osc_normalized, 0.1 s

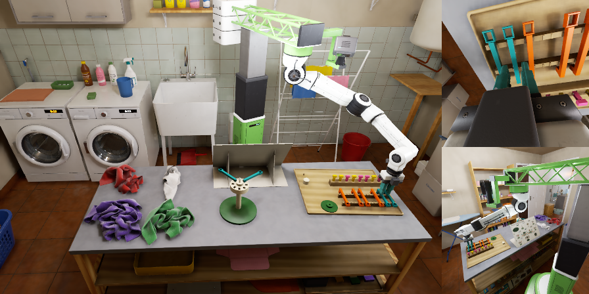R 883 235 75, 0 0 -100, -45 -89 0, 24. Base. Camera 1477 -1005 1074, -74 37 -56, 44 90 0

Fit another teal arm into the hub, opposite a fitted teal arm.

[-0.001, 0.001, -0.003, 0.000, 0.000, 0.000, 0.49, 0.000, 0.000, 0.000]
